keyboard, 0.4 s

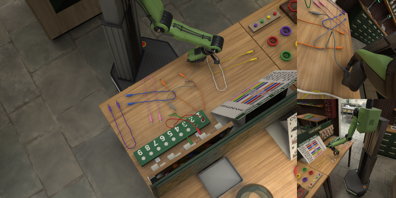R 162 1666 858, 13 98 17, -99 13 -1, 1, tips 18 34 106, 19 55 107, 6 46 63, -10 44 56. Base. Camera 2512, -5 93 36, 100 6 0

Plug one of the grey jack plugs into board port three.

> a6 f26 w6 i2 j5 x1 thumb 0 -1 0 index 0 1 2
